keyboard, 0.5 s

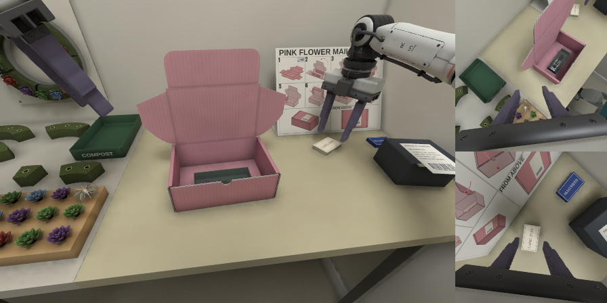R 320 300 497, 0 100 0, 58 0 -81, 64. L -232 128 310, 20 94 28, 82 0 -58, 60. Base. Head -10 37. Camera 362, 0 60 80, 100 0 0

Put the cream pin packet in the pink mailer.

R> d1 f47 w3 x6
